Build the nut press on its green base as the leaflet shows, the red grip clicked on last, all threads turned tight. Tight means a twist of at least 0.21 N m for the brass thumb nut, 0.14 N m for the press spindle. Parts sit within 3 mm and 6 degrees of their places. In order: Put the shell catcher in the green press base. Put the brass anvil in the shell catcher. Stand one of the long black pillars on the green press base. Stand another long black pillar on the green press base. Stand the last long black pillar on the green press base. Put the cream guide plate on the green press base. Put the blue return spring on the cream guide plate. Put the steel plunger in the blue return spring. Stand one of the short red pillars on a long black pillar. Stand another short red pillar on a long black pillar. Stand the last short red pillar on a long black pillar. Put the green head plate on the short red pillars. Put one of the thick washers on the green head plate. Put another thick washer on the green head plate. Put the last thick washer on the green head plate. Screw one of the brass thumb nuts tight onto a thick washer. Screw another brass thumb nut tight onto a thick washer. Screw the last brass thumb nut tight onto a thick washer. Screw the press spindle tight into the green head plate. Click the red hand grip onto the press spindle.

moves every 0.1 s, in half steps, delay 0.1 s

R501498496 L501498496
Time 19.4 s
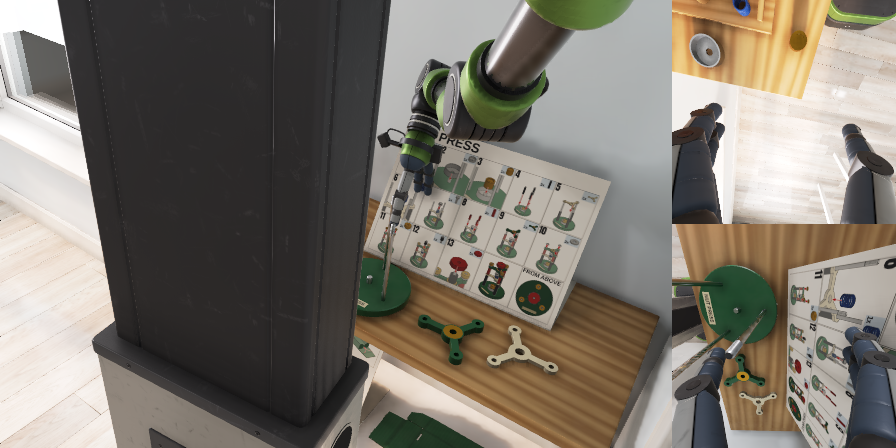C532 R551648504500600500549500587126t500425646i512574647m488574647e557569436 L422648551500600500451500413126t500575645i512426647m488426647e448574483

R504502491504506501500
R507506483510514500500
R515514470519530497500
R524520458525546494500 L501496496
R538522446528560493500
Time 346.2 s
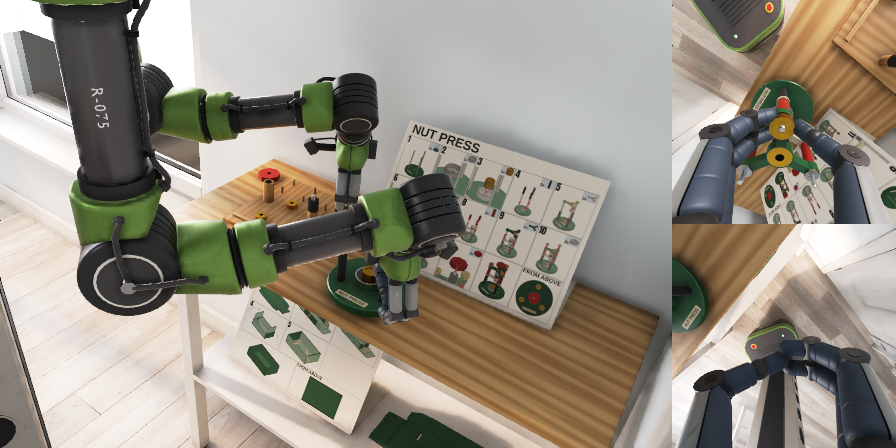C532 R532646420500600500524500403000t500496628i512504630m488505630e452597383 L519642488499600499522501598017t500517645i512483646m488484646e430591477

L496496499500620498500
L496496499500620498500
L496496499500620498500
L496496499500614498500
L496496499501582496500
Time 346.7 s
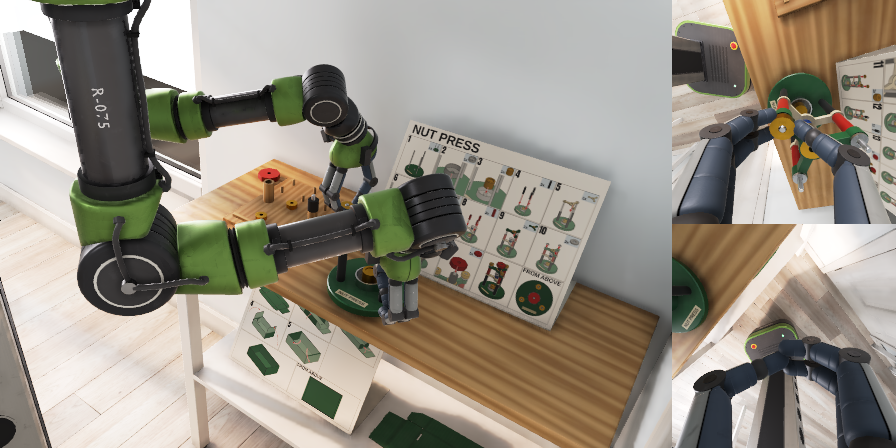C532 R532646420500600500524500403000t500496628i512504630m488505630e452597383 L519642488499600500588501548017t500518645i512484646m488484646e419595479

L496496499499546496500
L496496499498518498500
hold
hold
hold
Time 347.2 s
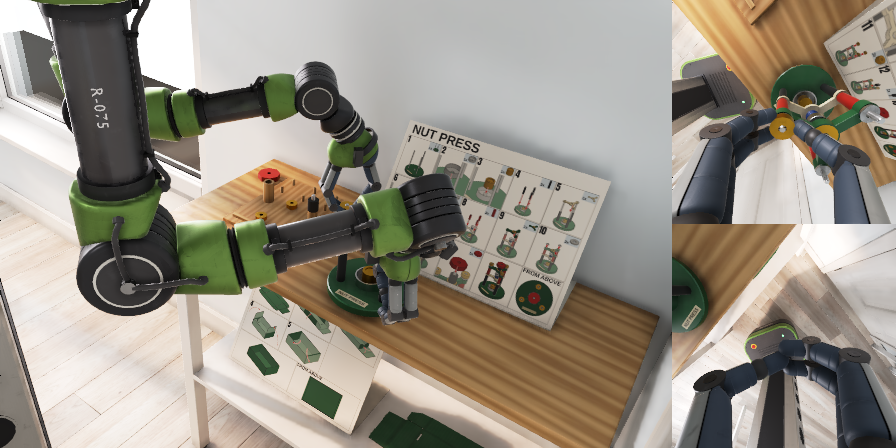C532 R532646420500600500524500403000t500496628i512504630m488505630e452597383 L519642488500600500598500521017t500518645i512484646m488484646e416595480

hold
L496496501500494500500t500490497i500506498m500507498
L496498501500482500500t500498499i500502499m500502499
L496498501500450500500t500501500i500499500m500499500
L496498501500418500500t500502500i500497500m500498500
L496498501500394500500t500502500m500497500
L498498502500384500500m500498500
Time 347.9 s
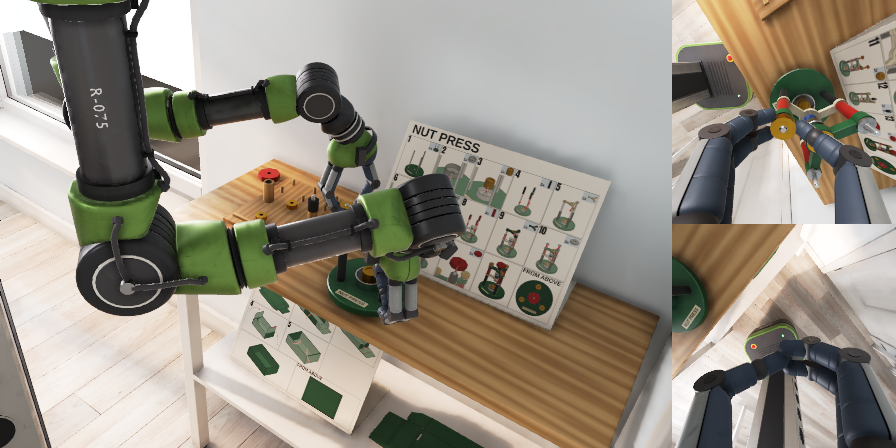C532 R532646420500600501524500403000t500496628i512504630m488505630e452597383 L519641488500600500591500542021t500520645i512482646m488482646e417595479

L498498502500380500500
L498498500500380500500t500499499
L498498500502380498500
L498498500502380500500
L498498500502380500500
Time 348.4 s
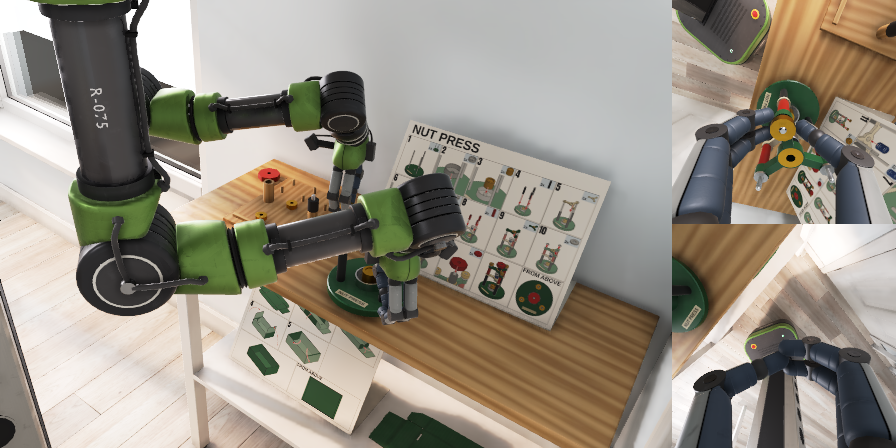C532 R532646420500600500524500403000t500496628i512504630m488505630e452597383 L518642488500600499529501596024t500521645i512481646m488480646e427592477

L498496502500386500500
L498496502502418500500
hold
L496498501500484500500
hold
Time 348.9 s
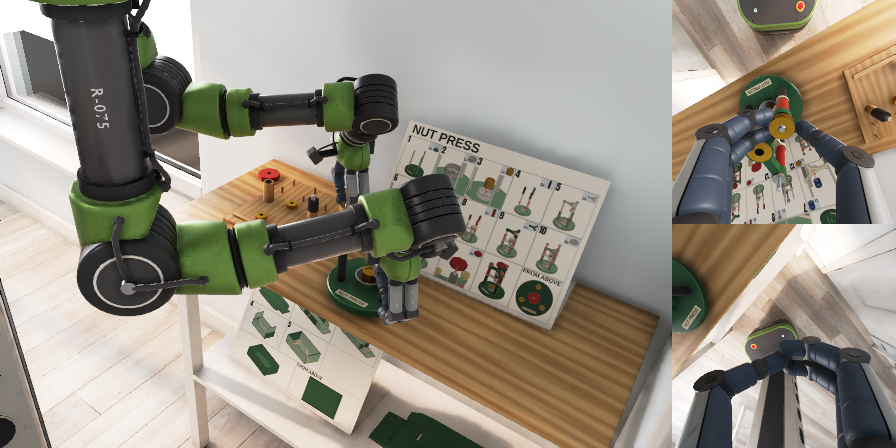C532 R532646420500600500524500403000t500496628i512504630m488505630e452597383 L518641488500600501462500592024t500521644i512480646m488480646e438588476

hold
hold
L498500500500502500500t500498501i500503501m500499500
L498500500500504500500
L498498500500508500500t500497501i500500501
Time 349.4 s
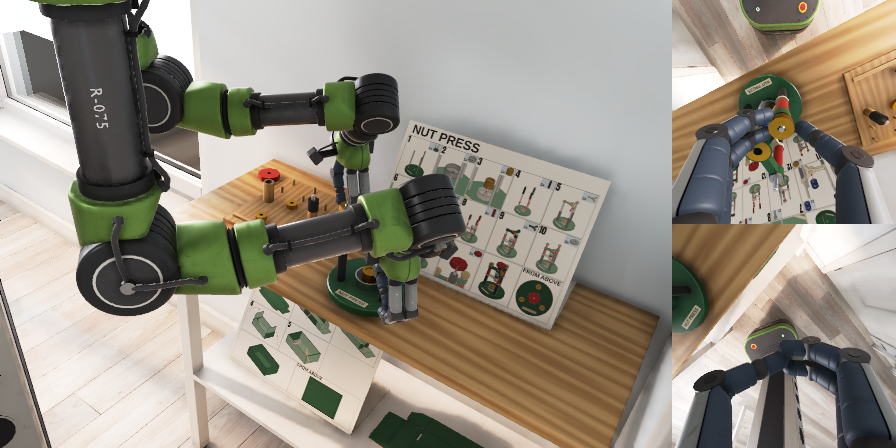C532 R532646420500600501524500403000t500496628i512504630m488505630e452597383 L518641489500600500461500592023t500520645i512481646m488480646e439588477

L498498500500516500500t500496500i500498500
L498498500500546500500t500499500i500502499
L498500500500578500500t500496498i500506498m500504499
L498498500500604500500t500492496i500509497m500507498
L498498500500616500500t500489496i500509498m500508498
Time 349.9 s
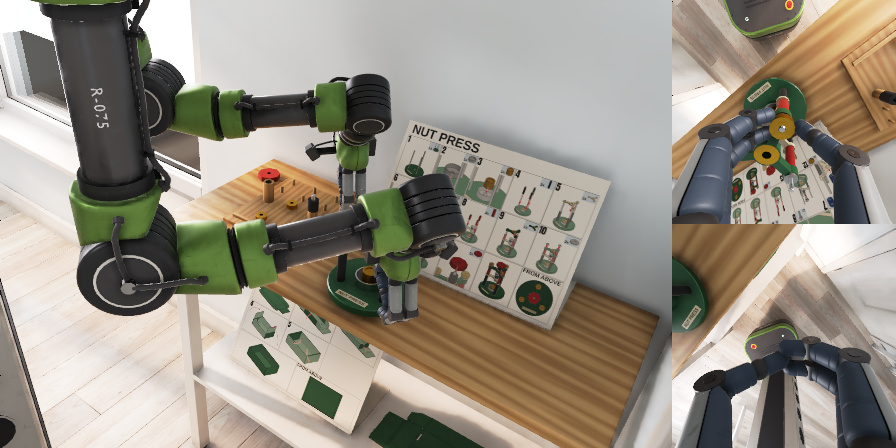C532 R532646420500600500524500403000t500496628i512504630m488505630e452597383 L518642488500600500489500599020t500518645i512483646m488480646e435589476

L500498500500620498500t500489496i500508498m500508498
L500498500500620498500t500487495i500508497m500509497
L498498500500620498500t500486495i500509497m500510497
L498498498500620498500t500486494i500510496
L498498498500620498500i500509497
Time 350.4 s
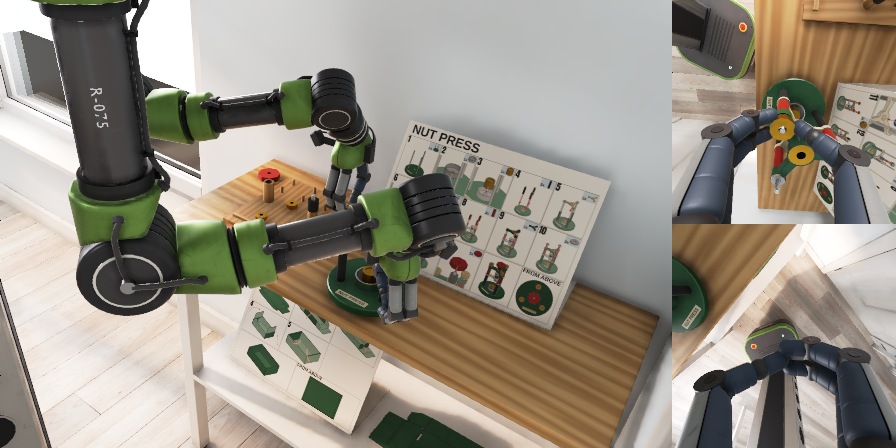C532 R532646420500600500524500403000t500496628i512504630m488505630e452597383 L519642489499600500567501574018t500518645i512485646m488482646e422594478

L498496498500612498500
L498496498498580498500
L498496500498544498500
L496496499498518498500
hold
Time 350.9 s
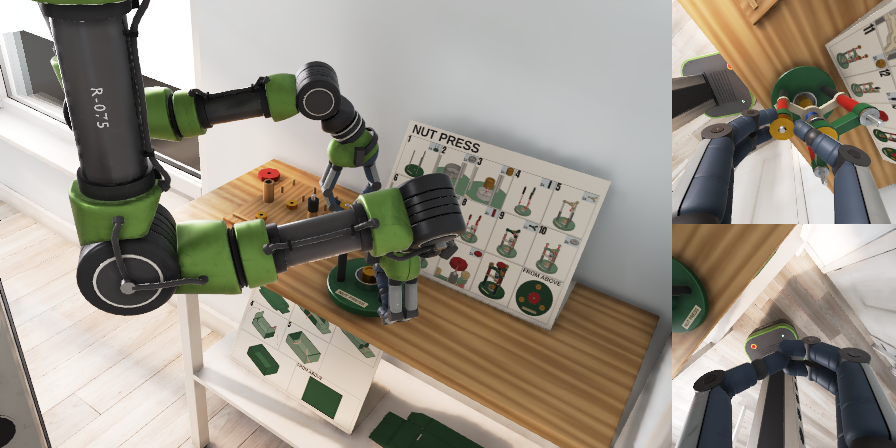C532 R532646420500600500524500403000t500496628i512504630m488505630e452597383 L519642488500600500597500523017t500518644i512485646m488482646e416595480

hold
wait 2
L496498499500494500500t500489496i500507497m500507497
L496498499500482500500t500496499i500502499m500503499
L496498499500450500500t500501500i500499500m500499500
L496498499500418500500t500502500i500498500m500498500
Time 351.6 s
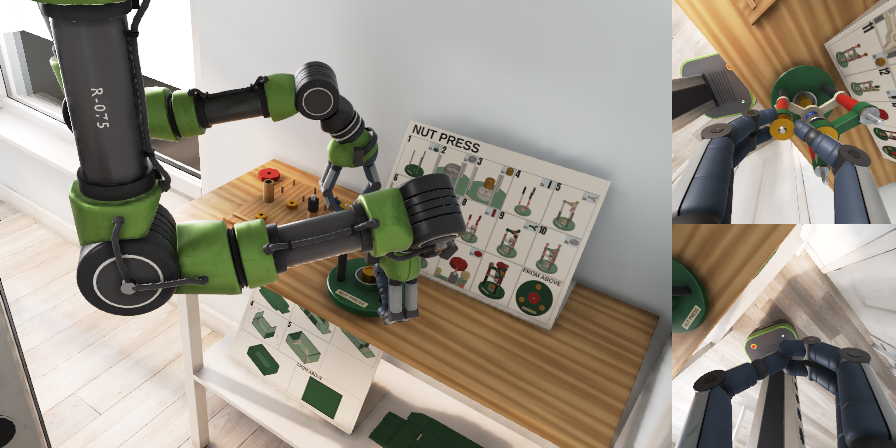C532 R532646420500600500524500403000t500496628i512504630m488505630e452597383 L519642488500600500597500524018t500518645i512485646m488481646e416595480

L496498499500394500500i500497500m500498500
L498498502500384500500t500501499
L498498502502380500500
L498498502502380500500t500499499
L498498500502380498500
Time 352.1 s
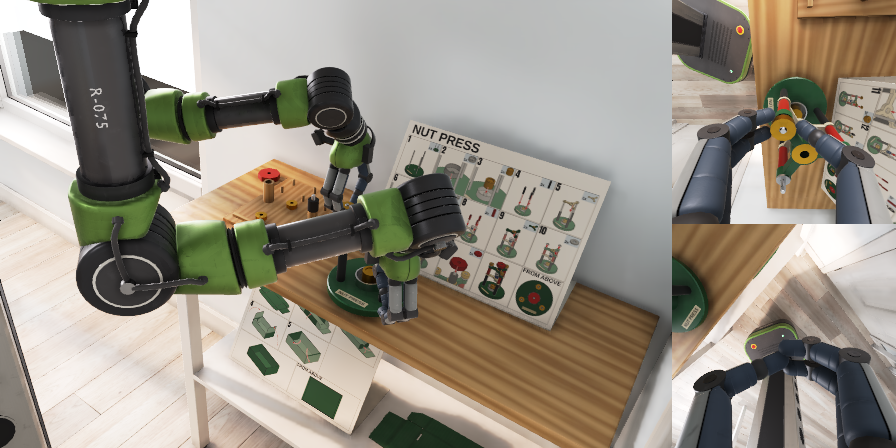C532 R532646420500600500524500403000t500496628i512504630m488505630e452597383 L518642488499600499560501580024t500521644i512482646m488479646e422594478

L498498500502380498500t500500501i500497500
L498498500500380500500t500501501
L498496502500386500500
L498496502500418500500
Lt500501500
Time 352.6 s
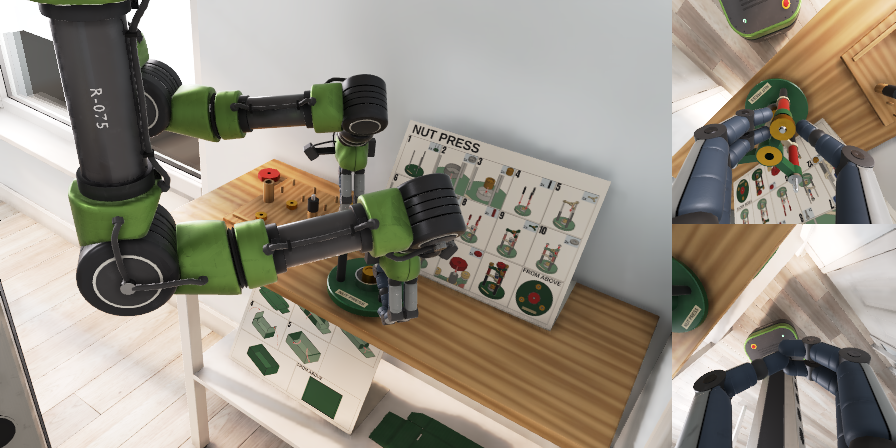C532 R532646420500600500524500403000t500496628i512504630m488505630e452597383 L518642488501600500479501598026t500522645i512479646m488479646e435589476

L496498499500484502500i500500501m500499501
hold
hold
hold
Lt500496501i500506500m500506500
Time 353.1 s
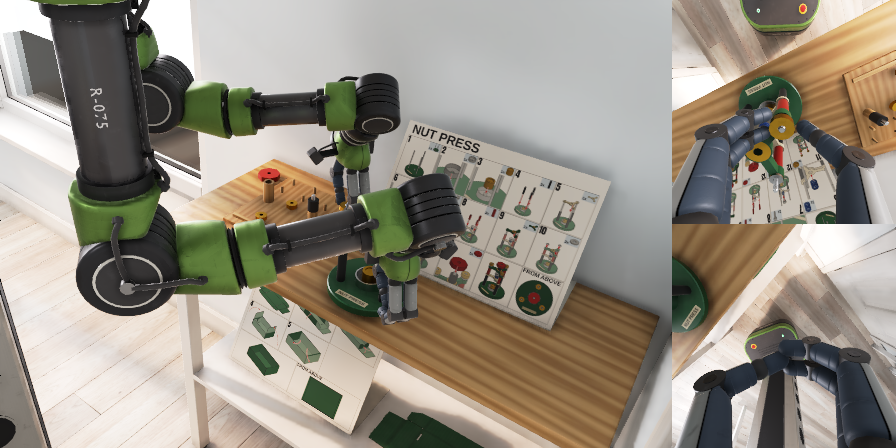C532 R532646420500600501524500403000t500496628i512504630m488505630e452597383 L518641488500600500460500592027t500523645i512479647m488478647e439588477

hold
Lt500496501i500506500m500506500
Lt500494500i500501500m500500499
Lt500495498i500504498m500505498
Lt500483492i500513494m500514494
L498500502t500474485i500522490m500524490
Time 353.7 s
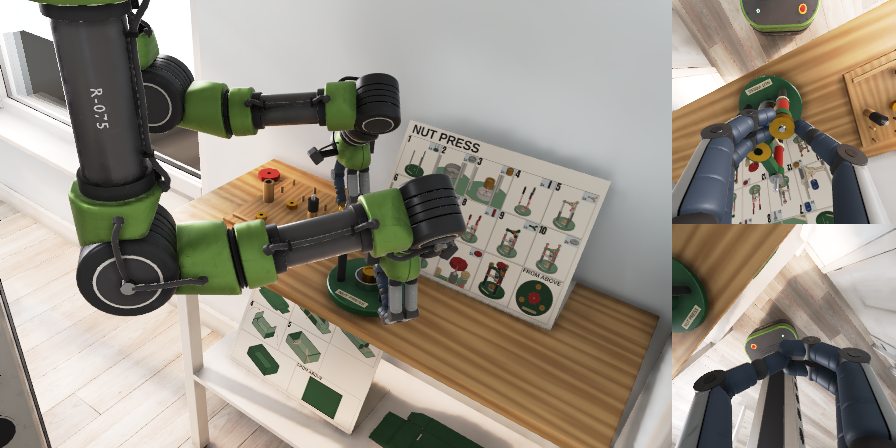C532 R532646420500600501524500403000t500496628i512504630m488505630e452597383 L518641488500600500460500592019t500518646i512483647m488481647e439588477

Lt500471484i500525489m500526489
L498498500500514498500
L498496500500542498500
L498496500500570500500
L498496500500588500500
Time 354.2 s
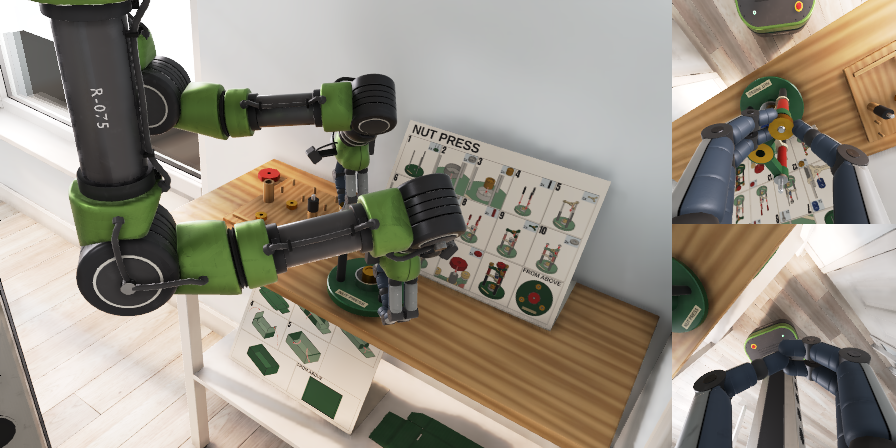C532 R532646420500600501524500403000t500496628i512504630m488505630e452597383 L518642489500600499477501597015t500516644i512484646m488483646e436589477

L498498500502596500500
L498498500502598498500
L498496498502598498500
L498496498500598498500
L498496500500598498500
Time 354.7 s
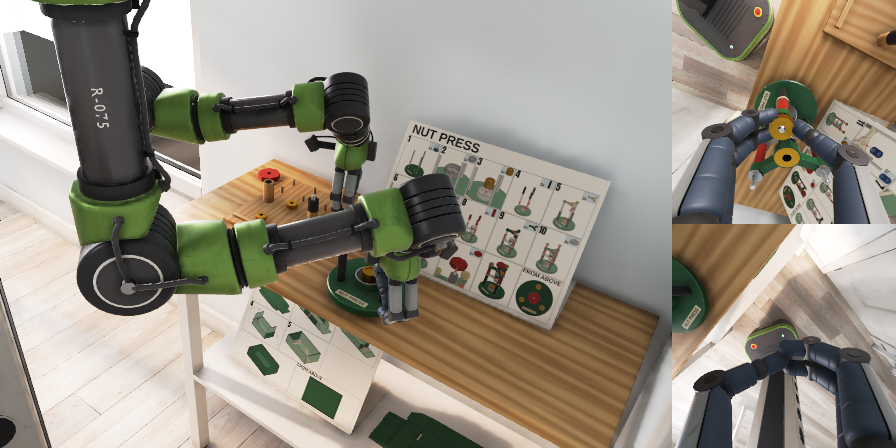C532 R532646420500600500524500403000t500496628i512504630m488505630e452597383 L519642489500600500537500593015t500516644i512485646m488483646e427592477

L496498499500598498500
L496498499500598498500
L496498499500598498500
L496498499500590498500
L496498499500574498500
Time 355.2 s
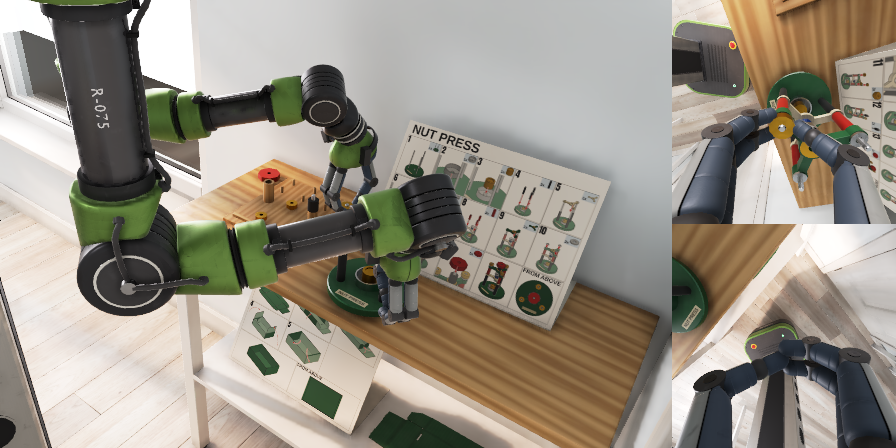C532 R532646419500600501524501403000t500496628i512504630m488505630e452597383 L519642488500600500587500549016t500517644i512484646m488485646e418595479

L496498501500552498500
L493498505500530500500i500528487m500519491
hold
Lm500515493
hold
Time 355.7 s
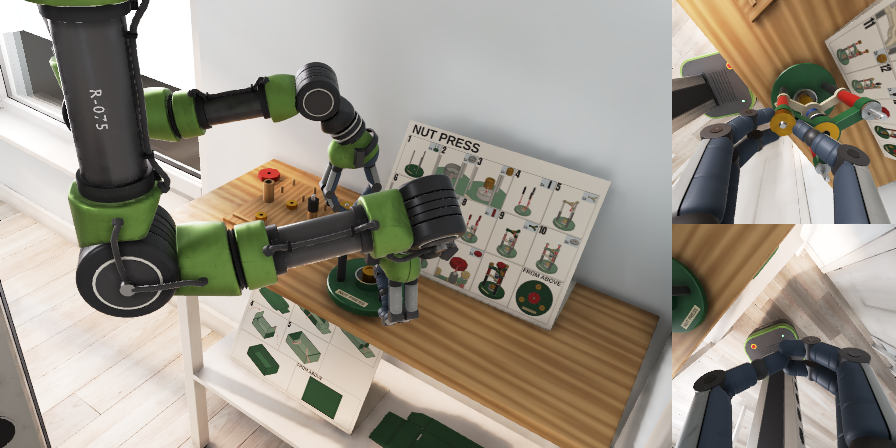C532 R532646419500600501524501403000t500496628i512504630m488505630e452597383 L519642487500600500598500522014t500517644i512482647m488489645e416595479

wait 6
Li500529486
hold
L495498507500498500500t500482492i500518493m500509496
L494498509500492500500t500497499i500503499m500502499
L494498509500476500500t500501500i500499500m500499500
L494498509500442500500t500502500i500498500m500498500
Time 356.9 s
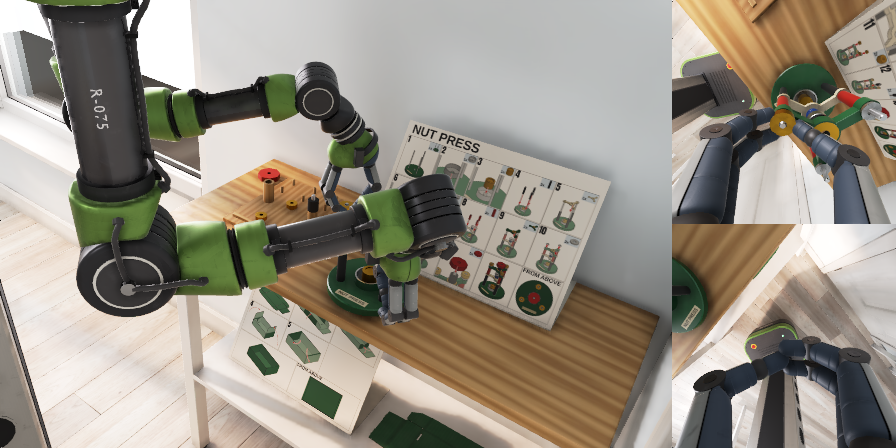C532 R532646419500600501524501403000t500496628i512504630m488505630e452597383 L519642488500600500597500523015t500517644i512481647m488488646e416595480

L494498509500410500500t500503500i500497500m500498500
L495500507500390500500t500505500i500495500m500493500
L495500507502380500500t500506500m500492499
L495498505502378500500m500492499
L498498502502378500500t500501501i500499500m500494500
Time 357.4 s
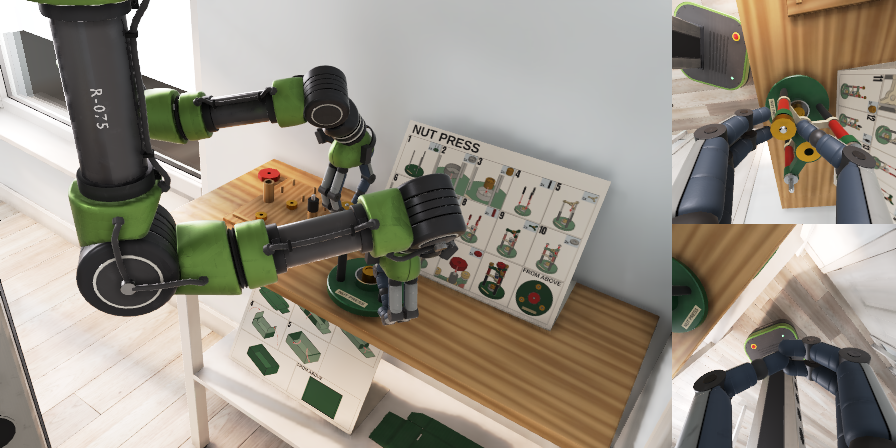C532 R532646420500600500524500403000t500496628i512504630m488505630e452597383 L518642489500600499569501572028t500524645i512477647m488480646e420594478

L498498502502380500500m500498501
L498498500502380500500
L498496500502380500500
L498496500502394500500m500501500
L496496501502430500500
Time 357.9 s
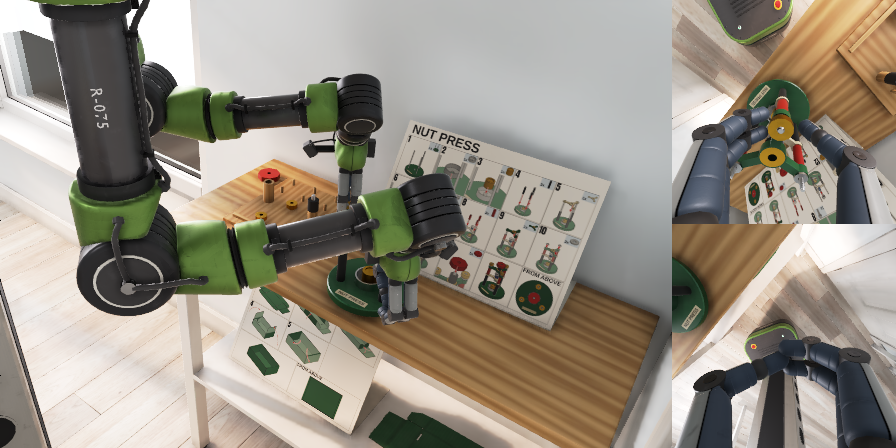C532 R532646420500600500524500403000t500496628i512504630m488505630e452597383 L518642489500600500490500599032t500525646i512476647m488475647e434590477

L496498501
hold
hold
hold
L498498502498500500500
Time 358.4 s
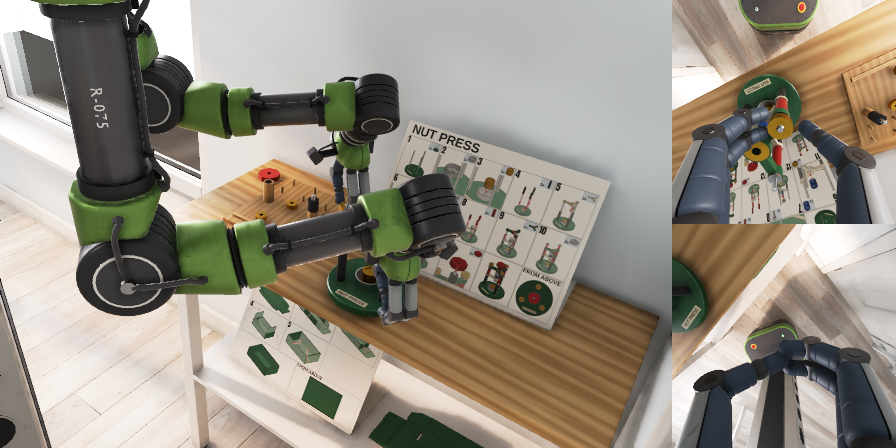C532 R532646420500600501524500403000t500496628i512504630m488505630e452597383 L518641489500600501460499592032t500525646i512476647m488476647e439588477

hold
Lt500494500i500506500m500505500
hold
Lt500494500i500506500m500505500
Lt500494500i500507499m500502500
